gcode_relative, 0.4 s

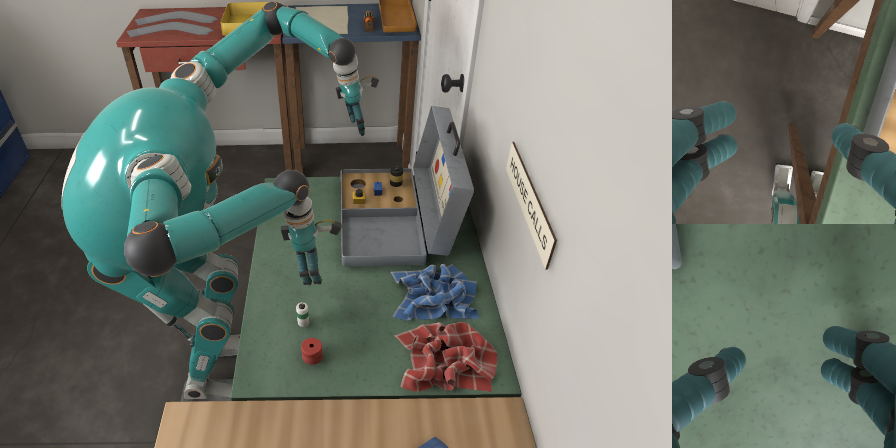R 424 -359 94, 14 -1 -99, -3 -100 0, 48, tips 0 -33 145, 12 32 147, -12 31 147. L 565 207 127, 20 3 -98, 14 -99 0, 60, tips 0 39 145, 12 -38 147, -12 -38 147. Base. Camera 461 -1264 1014, 1 75 -66, 100 -4 -2

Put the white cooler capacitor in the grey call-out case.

T1 G91 G1 X-28.0 Y-71.8 Z-0.4 A0.3 B-1.8 C-0.2 S48.4
T2 G91 G1 X0.0 Y0.0 Z0.0 A0.0 B0.0 C0.0 S60.0
